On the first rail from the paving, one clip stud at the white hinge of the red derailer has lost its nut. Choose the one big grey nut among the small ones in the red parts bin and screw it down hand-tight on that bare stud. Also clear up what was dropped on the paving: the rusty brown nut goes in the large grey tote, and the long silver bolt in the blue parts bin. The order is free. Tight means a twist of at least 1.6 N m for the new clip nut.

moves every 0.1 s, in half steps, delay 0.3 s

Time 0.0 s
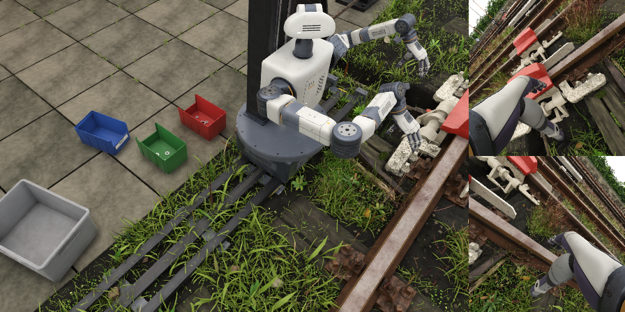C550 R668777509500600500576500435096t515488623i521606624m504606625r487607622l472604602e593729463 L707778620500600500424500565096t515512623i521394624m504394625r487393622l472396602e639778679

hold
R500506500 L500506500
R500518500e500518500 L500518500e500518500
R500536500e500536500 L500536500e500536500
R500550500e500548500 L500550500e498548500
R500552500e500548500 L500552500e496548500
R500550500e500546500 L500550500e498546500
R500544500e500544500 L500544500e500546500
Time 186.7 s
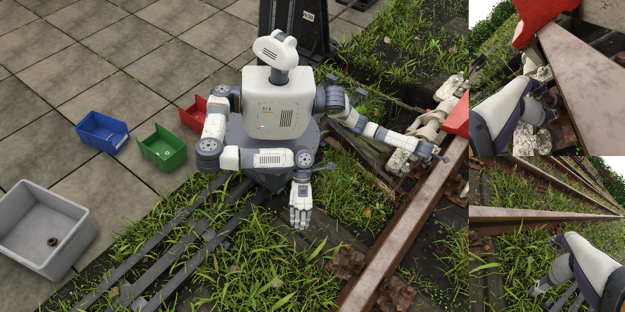C550 R562794432500600500500500400096t515488623i521606624m504606625r487607622l472604602e478746460 L736868551510599501441507420024t529474624i524427625m505442621r490457556l478459551e644823574

Lt494462483i498522494m500506497
Lt496484496i500509499m501503499
Lt500501500i501499500m501499500
Lt500503500i501497500m501497500
Lt500504500i501495500m500494501
Lt493512500i501488500m500481503r500502504l500500502
Lt490513500i500492500m501476504l500501503
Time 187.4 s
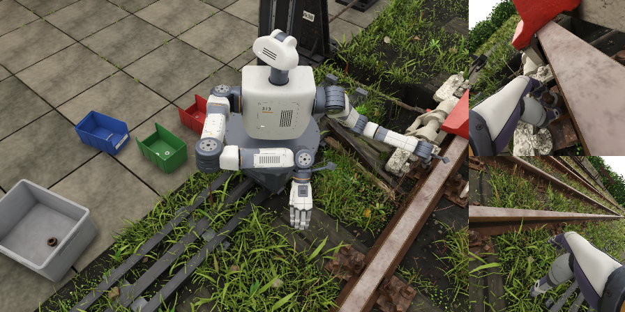C550 R562794432500600500500500400096t515488623i521606624m504606625r487607622l472604602e478745460 L736868551511599501440507420028t530477624i523425625m505442620r490457556l478459551e644823574

Lt487508500i500499500m502477503r500502507l501502506
Lt492501500i500505500m501493502
Lt495497500m500502501l500500503
Li500502500r500500502l500500502
Lr500500502l500500502
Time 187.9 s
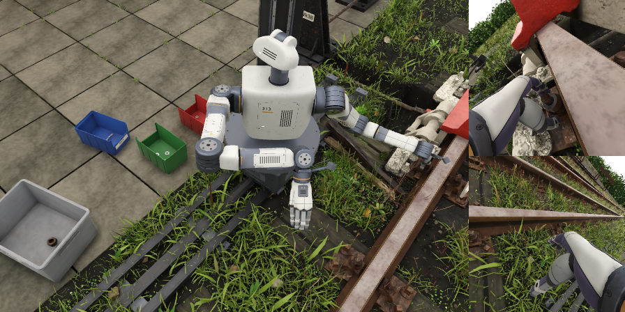C550 R562794432500600500500500400096t515488623i521606624m504606625r487607622l472604602e478745460 L736868551511599501440507421056t517488624i524419625m506416625r490459563l479461556e644823574

hold
Lr500500502
L502498500500498500500l500500501
L504494500496494498500
L508490500494488496500
L512492496494482496500
L516494491494476494500
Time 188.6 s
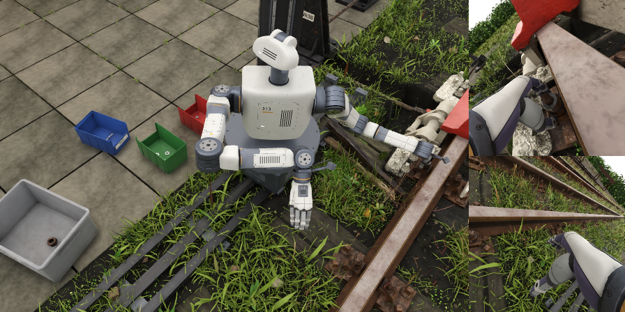C550 R562794432500600500500500400096t515488623i521606624m504606625r487607622l472604602e478745460 L737868551511599501440507420050t515486624i524421625m506420625r490459566l478461559e644823573

L520494493496474494500
L520498497498472496500
L520500501498474496500
L518502503498476496500
L516500507500482496500
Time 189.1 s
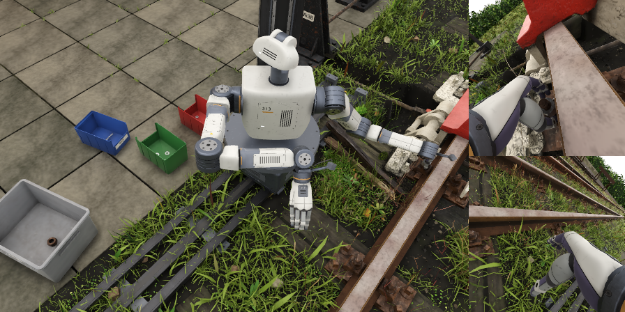C550 R562794432500600500500500400096t515488623i521606624m504606625r487607622l472604602e478745460 L741866550515599498457505410050t515486624i524421625m506420625r490459566l478461560e649823566

L512500510500486498500
hold
hold
hold
L498502504
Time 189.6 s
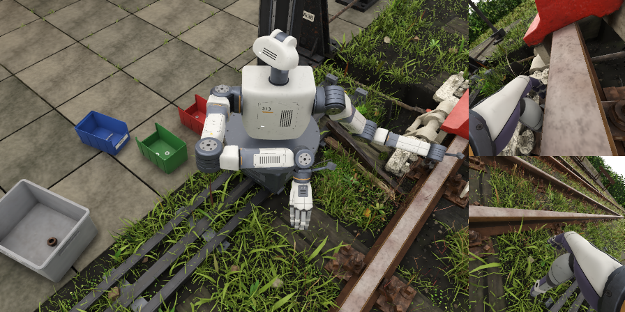C550 R562794432500600500500500400096t515488623i521606624m504606625r487607622l472604602e478745460 L745866551518598500473505404050t515486624i524421625m506420625r490459566l478461560e653821560

L496502508
L487504515502498502500
L477506521504498504500
L467510525504498508500t497499500e483506525
L459512528504498510500t492496500
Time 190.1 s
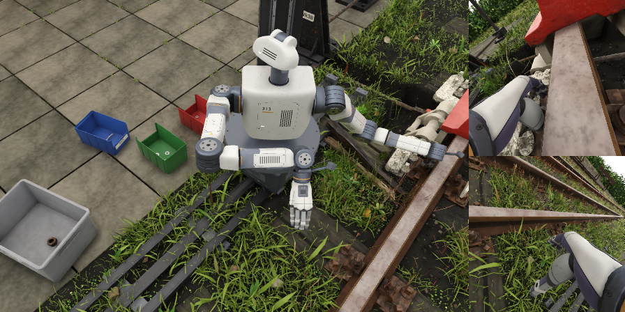C550 R562794432500600500500500400096t515488623i521606624m504606625r487607622l472604602e478745460 L744866552518598500474505404051t518487624i524421625m506420625r490459566l478461560e652822561

L467512521504498508500t489494501
Lt482491501
L490506512t484483500
Lt485478499
Lt486476498
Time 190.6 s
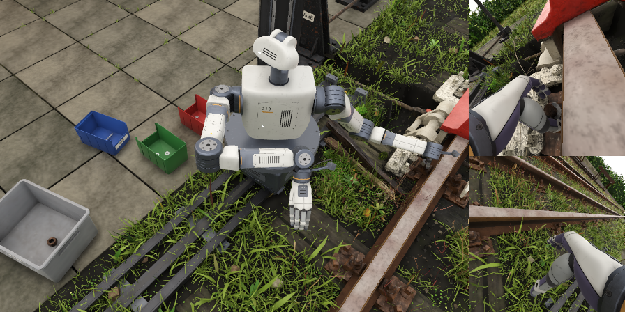C550 R562794432500600500500500400096t515488623i521606624m504606625r487607622l472604602e478745460 L738868556514599503476506403064t522500624i524421625m506420625r490459566l478461560e649823565

Lt488473498
Lt495473497
Lt504483498
L504498490500502498500t506490499
L505492468496502494500t507497500
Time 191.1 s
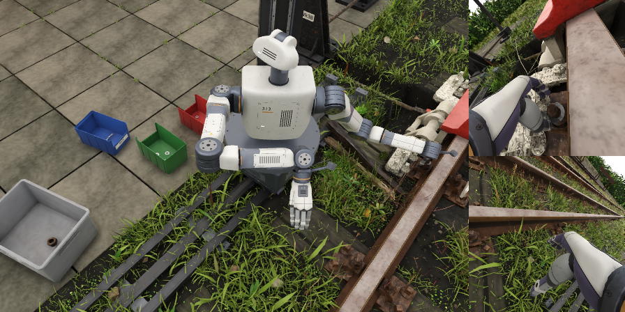C550 R562794432500600500500500400096t515488623i521606624m504606625r487607622l472604602e479745460 L737868557513599503475506403044t502479622i524421625m506421625r490459566l478461560e648823566

L510488458496502492500t508502502
L521486465496502492500t513508503
L529488481498502494500t517510504
L532494493t516506502
L530496501t518501501
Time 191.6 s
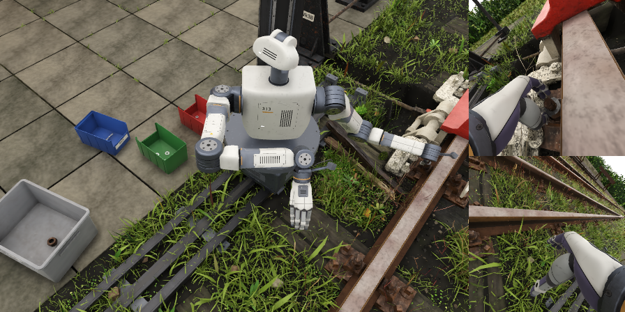C550 R562794432500600500500500400096t515488623i521606624m504606625r487607622l472604602e478745460 L738867551516599501474505404041t502476622i524421625m506421625r490459566l478461560e648824563

L522500507t509501500
L514502507t502502500
L508500504t495502500
L502500502t493502500
hold
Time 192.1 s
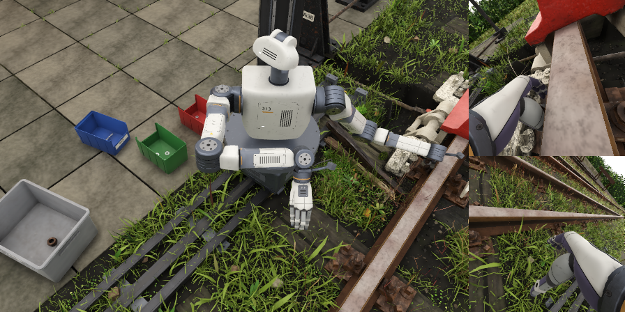C550 R562794432500600500500500400096t515488623i521606624m504606625r487607622l472604602e478745460 L744866551518598500473505404048t522484624i524421625m506421625r490459566l478461560e653821561

hold
L498500498t499495500i500505500m500505500
L498500496
L498500492i500505500m500505500
L498500492t500496500i500505500m500505500
L498500492t500496500i500505500m500505500
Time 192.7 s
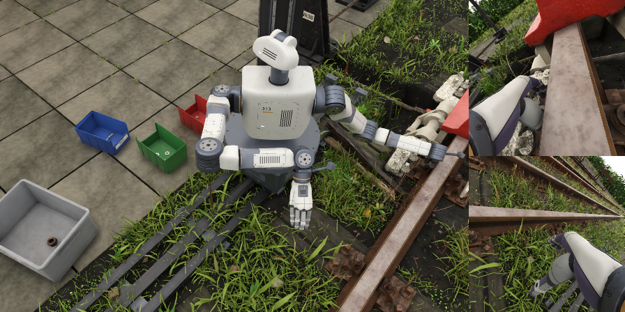C550 R562794432500600500500500400096t515488623i521606624m504606625r487607622l472604602e478745460 L745866551518598500473505404045t515483624i524423625m506423625r490459566l478461560e653821561

L498500494
L498500494t500497500r500500499
Lt500490498i499506499m500505498r500500497l501500498
Lt500498500i500502500m500502500r499500500l501500500
Lt500501500i500499500m500499500r500500501
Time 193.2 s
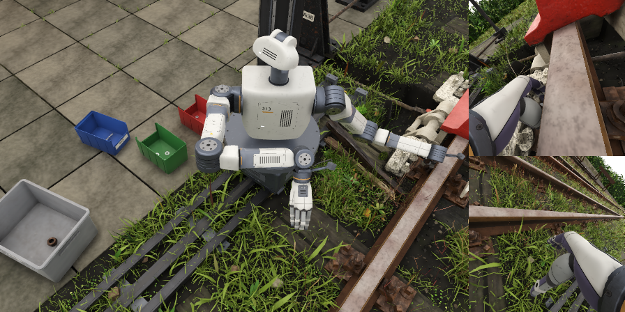C550 R562794432500600500500500400096t515488623i521606624m504606625r487607622l472604602e478745460 L744866549518598501473505404032t515478624i524430625m506430625r490459566l478461560e653822560

Lt499504501
hold
hold
L494502510
L489504518
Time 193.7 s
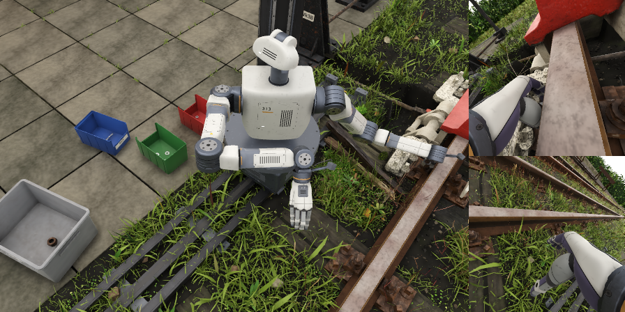C550 R562794432500600500500500400096t515488623i521606624m504606625r487607622l472604602e478745460 L744866549518598500473505404030t515476624i523431625m506431625r490459566l479461560e653822560

L485506525500498502500
L483508529502498504500
L479510531504498506500t494494499
L479510531t490490498e487502525
L481510525t486485498
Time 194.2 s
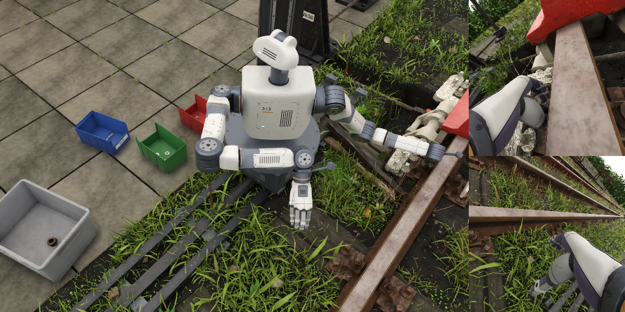C550 R562794432500600500500500400096t515488623i521606624m504606625r487607622l472604602e478745460 L742866552518598500474505404038t523484625i523431625m506430625r490459566l479461560e651823562

Lt482481498
Lt480477498
Lt478475497
Lt477472496
Lt475470495
Lt475468494
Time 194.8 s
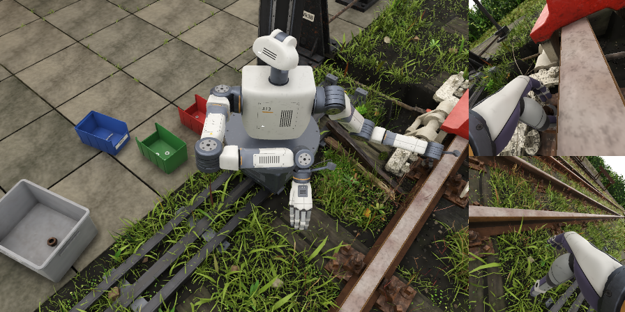C550 R562794432500600500500500400096t515488623i521606624m504606625r487607622l472604602e478745460 L741866554517599501475505403043t530489625i523431625m506430625r490459566l479461560e650823564

Lt475467493
L487510523504500504500t475466492
Lt476464491
Lt476463490
Lt477461489
Lt477460488
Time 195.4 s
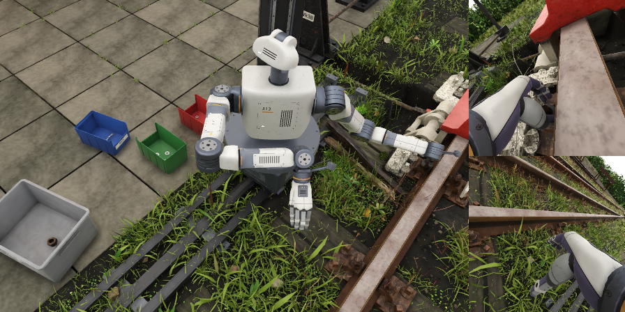C550 R562794432500600500500500400096t515488623i521606624m504606625r487607622l472604602e478745460 L741866553517599501476505403041t528487625i523431625m506430625r490459566l479461560e651822563

Lt477459487
Lt478459487
L483510527t478459487
L481510529t481481496i500504500m500504500
L475512533504498506500t486493499
L467512535506494508500t487495499i500505500m500504500
L465514529506492508500t485497500i500505500m500504500
L465514523506492508500t480498501i500504500m500504500
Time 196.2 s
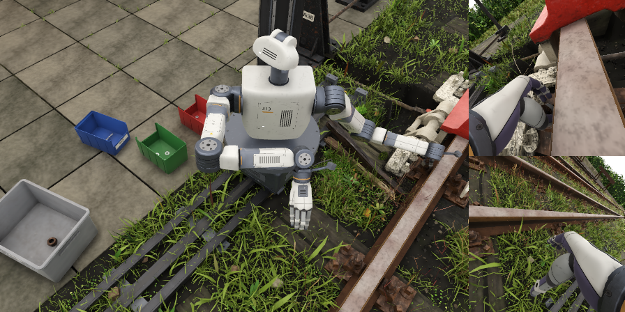C550 R562794432500600500500500400096t515488623i521606624m504606625r487607622l472604602e478745460 L741866554517599501476505403040t528487625i524433625m506432625r490459566l479461560e650822563

L467512519504494508500t477491502i500501500m500501500
L467512515504496508500t477473501i499507497m500506497r500500498l500500498
L473514513504500508500t478454496i498514494m500513493r500500497
Lt493442488i497518492m499517491l500500497
Lt502451486r500500497
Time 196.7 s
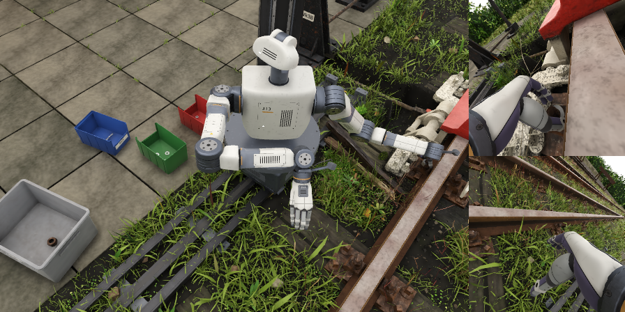C550 R562794432500600500500500400096t515488623i521606624m504606625r487607622l472604602e479745460 L736867557513599505485507401051t538504622i523438625m506437625r490459566l479461560e649824563

Lt503470487i499508497m500509497r499500497l501500498
Lt501483493i499508498m500503501l501499498
Lt501491496i500504499m500498503r500500497l501499498
Lt497513505i502490504m500487508r500500505l500501504
L500486500t498511504m501488507
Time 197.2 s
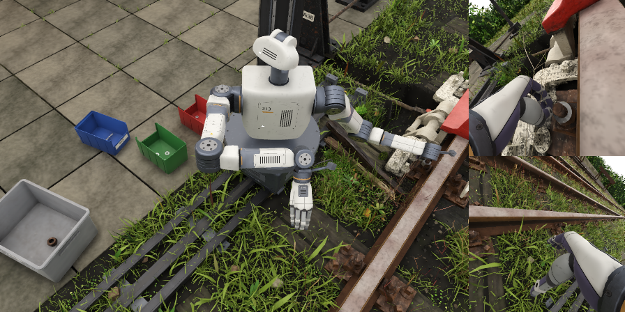C550 R562794432500600500500500400096t515488623i521606624m504606625r487607622l472604602e479745460 L733868559510599507485509402000t517458619i522449621m506455617r490460561l479460556e648824564

L500466500t498507503i501494502m501492504r500500503l500500502
L502454500500504500500t500499500i500499500r500500501l500500501
L506454498502512500500t501490498i499504499m500503499r500500499l500500499
L506468498504522502500t502482495i499507498m499507497r500500497l500500498
L506482498506532504500t502478491i498510496m499510495l501500497e495490534
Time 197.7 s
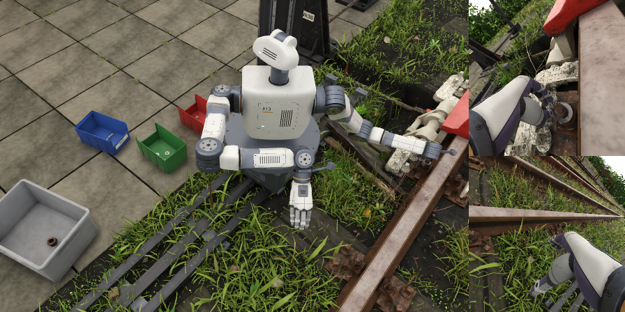C550 R562794432500600500500500400096t515488623i521606624m504606625r487607622l472604602e478745460 L733864558511599507485509402010t515467623i524441625m506443624r490460565l479461558e649823565

L504494500506536504500t502485494m499507497r500500497l501499497e490492540
L504496500506538504500t499511504i501496502m500493503r500500502l500500502
L504498500506538504500r500499503l500500502
L504496498506538502500i501496502r500499503
L504498498504538502500r500500502l500500502
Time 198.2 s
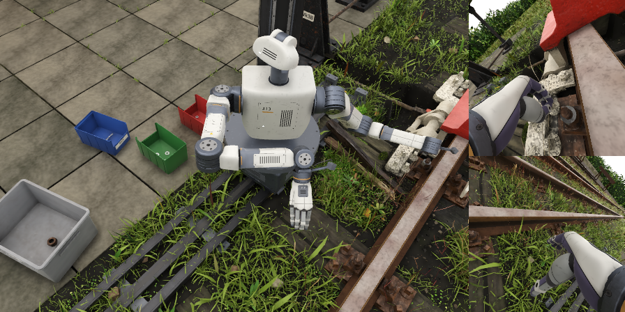C550 R562794432500600500500500400096t515488623i521606624m504606625r487607622l472604602e478745460 L735858558510599509461512409000t516454620i523445623m506449622r490460562l479460556e647821573

L504498498504538504500i500500499
L506498500506538504500i500501500e492482538
L506498500506538502500
L506498500506538502500
L506496498504538504500
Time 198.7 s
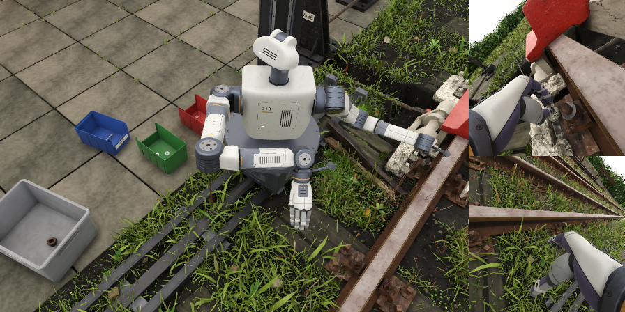C550 R562794432500600500500500400096t515488623i521606624m504606625r487607622l472604602e478745460 L736857558511599510432515428008t515465624i524442625m506442625r490460566l479461559e644818582

L506496498504536504500
L504498500506536502500
L504498500506538502500e495474536
L506498500506538504500
L506496498504538504500
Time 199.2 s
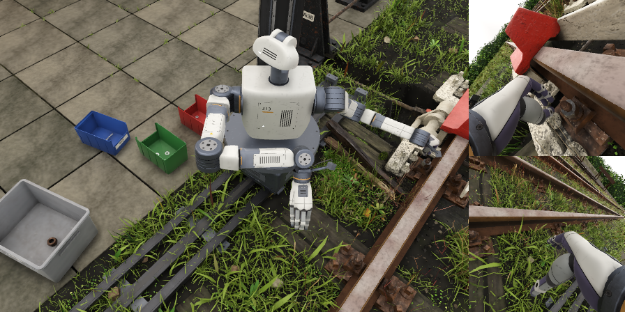C550 R562794432500600500500500400096t515488623i521606624m504606625r487607622l472604602e478745460 L738856557512599512412516455008t515465624i524442626m506441625r490460566l479461559e642814591

L506496498504538502500
L504498500504534502500
L504498500504530502500e492494510
L504498500504524502500e490506500
L504500500502518502500e492508498
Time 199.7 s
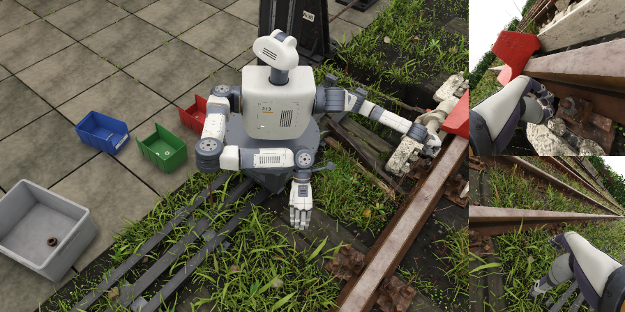C550 R562794432500600500500500400096t515488623i521606624m504606625r487607622l472604602e478745460 L739856557514598513402515489008t515465624i524442626m506441625r490460566l479461559e641807599

L502500500502512500500
hold
hold
hold
Lt509501501i497501500m498502500
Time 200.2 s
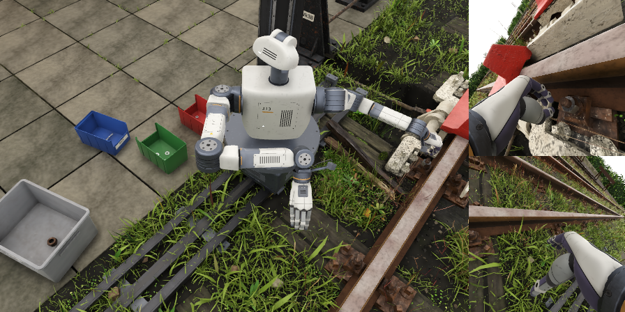C550 R562794432500600500500500400096t515488623i521606624m504606625r487607622l472604602e478745460 L740855557515598513401514506008t515465624i524442626m506441625r490460566l479461559e640807599

Lt517502500
Lt516501500
Lt514501499
Lt512500498
Lt512500498
Lt511500498
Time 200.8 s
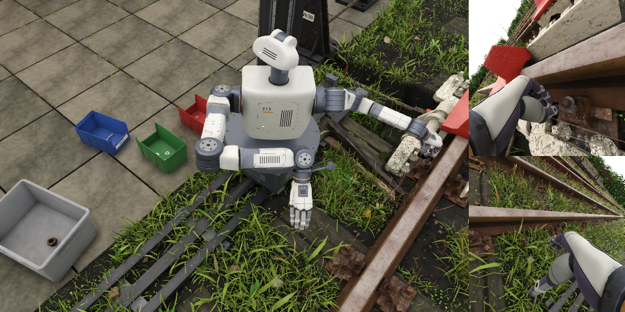C550 R562794432500600500500500400096t515488623i521606624m504606625r487607622l472604602e478745460 L740855557515598513401514506008t532467624i521443626m504443625r490460566l479461559e640807599

Lt510500498
Lt510499497
Lt510499496
Lt510499496
Lt510499496
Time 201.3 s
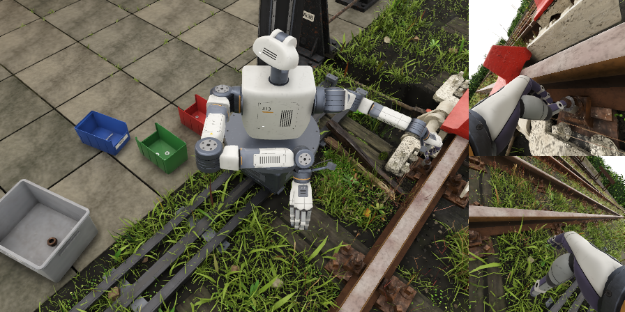C550 R562794432500600500500500400096t515488623i521606624m504606625r487607622l472604602e478745460 L740855557515598513401514506008t550467621i521443626m504443625r490460566l479461559e640807599

Lt509499496
Lt504501498
Lt504501498
hold
hold
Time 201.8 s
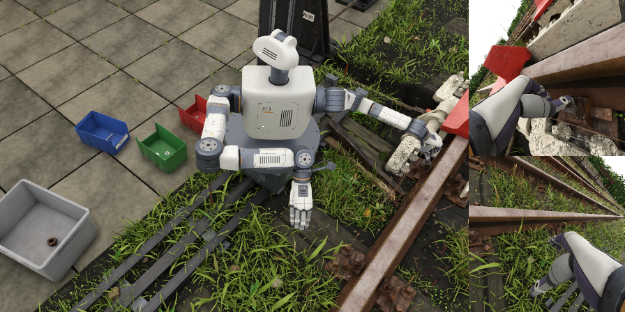C550 R562794432500600500500500400096t515488623i521606624m504606625r487607622l472604602e478745460 L740855557515598513401514506007t565465615i521443626m504443625r490460566l479461559e640807599

Lt501500499
hold
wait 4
L500520498
L502538498
L500548498
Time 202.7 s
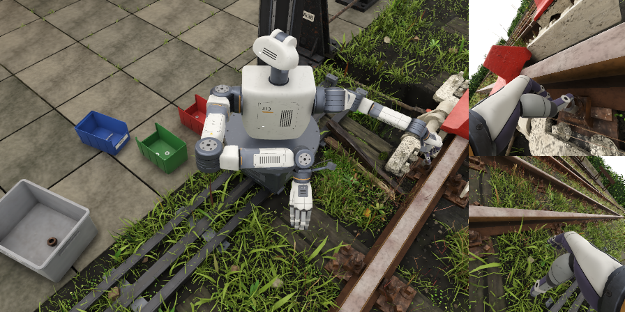C550 R562794432500600500500500400096t515488623i521606624m504606625r487607622l472604602e478745460 L740855557515598513401514506008t568466613i521443626m504443625r490460566l479461559e640807599

L500540498
L500532500
L500520500
L500510500
Li501500499
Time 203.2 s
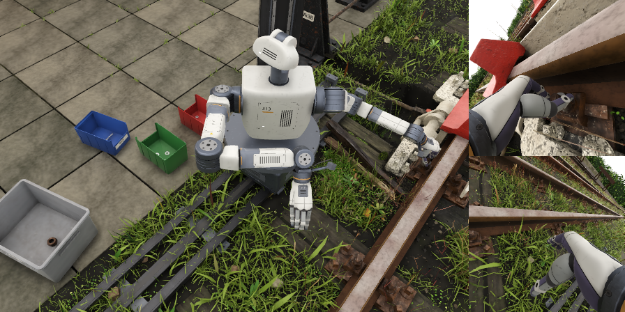C550 R562794432500600500500500400096t515488623i521606624m504606625r487607622l472604602e478745460 L740865556515598513401514506008t568466613i521443626m504443625r490460566l479461559e639811596

Lt499500500
Lt501498499
hold
L500502500496502500500t501498499i500500501
L502504500490502496500t502498499i499501501
L502504502486502495500t499500501i499502501
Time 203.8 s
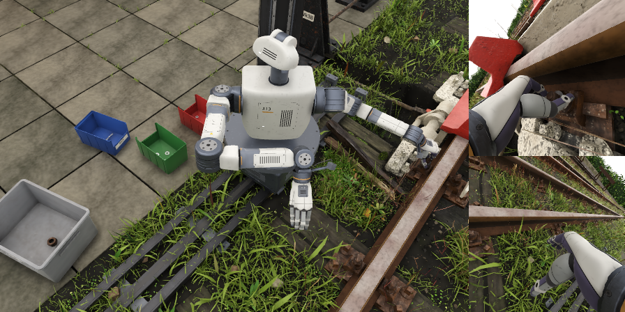C550 R562794432500600500500500400096t515488623i521606624m504606625r487607622l472604602e478745460 L740866557515598513401514506007t570466612i522443625m504443625r490460566l479461559e638812596

L500506502484502495500t498501502
L500504502488502494500
Lt497502502i500500499
Lt496503502i501495500
Lt496503501i501492500
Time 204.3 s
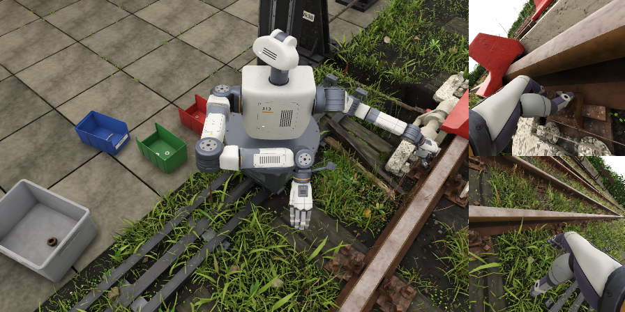C550 R562794432500600500500500400096t515488623i521606624m504606625r487607622l472604602e478745460 L740867556518598503402518506006t570465612i521444626m504443625r490460566l479461559e635813597

Lt500502499i502492500
L500502502t502501498i500504499m500502500
Lt502498499i499512497
Lt502496500i499512497
Lt501494500i499510497
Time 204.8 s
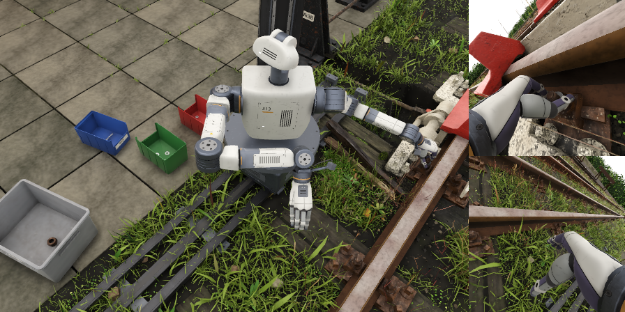C550 R562794432500600500500500400096t515488623i521606624m504606625r487607622l472604602e478745460 L740867556519598502402519506012t569468612i522437626m504443625r490460566l479461559e635813597

Lt500493500i499511496
Lt500495499i499511496
Lt500498499
Lt501503499i500502500
Lt502507499i501495502
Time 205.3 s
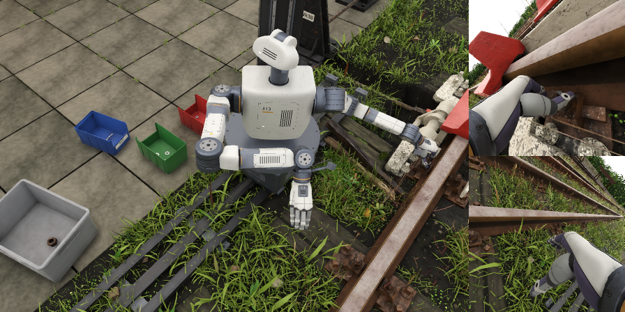C550 R562794432500600500500500400096t515488623i521606624m504606625r487607622l472604602e478745460 L740868557519598502402519506000t572462611i520454621m504445625r490460566l479461559e635813597

Lt499509501i503489504
Lt496504503i503489503
Lt495500503i502489502
Lt496497502i500492501
Lt494495503i498497500
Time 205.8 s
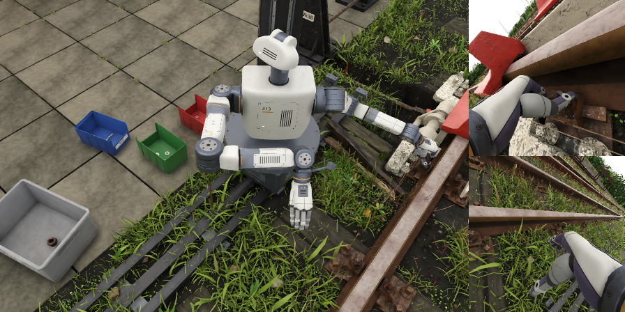C550 R562794432500600500500500400096t515488623i521606624m504606625r487607622l472604602e478745460 L740868557519598502402519506005t572468610i521451623m504445625r490460566l479461559e635813597

Lt494489502i497505499
Lt494485501i497508499
Lt495481498i499508499
Lt495484498i501509499
Lt497491499i501511497
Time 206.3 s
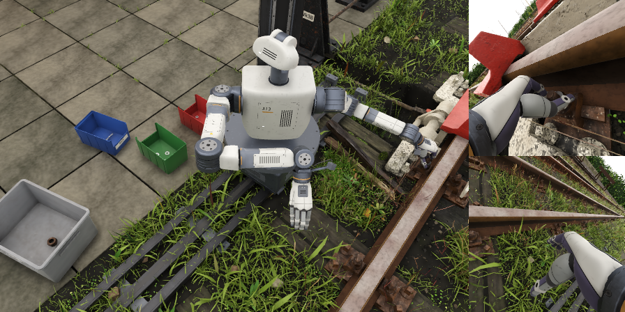C550 R562794432500600500500500400096t515488623i521606624m504606625r487607622l472604602e478745460 L740867556519598501402519506004t568464614i520445624m504445625r490460566l479461559e635813597

Lt500501500i501512495
hold
hold
hold
Lt496509504i500493501
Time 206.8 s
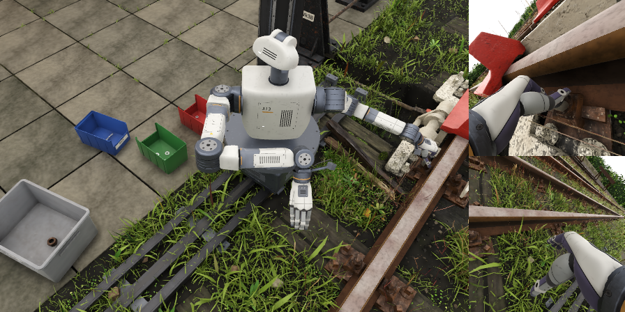C550 R562794432500600500500500400096t515488623i521606624m504606625r487607622l472604602e479745460 L741867557519598502402519506000t571453610i521455622m504445625r490460566l479461559e635813597

Lt492516506i499491501
Lt490521506
Lt492519505i498488503
Lt483510508i501491504m502498500
L500504500t463493509i504494502m502501499
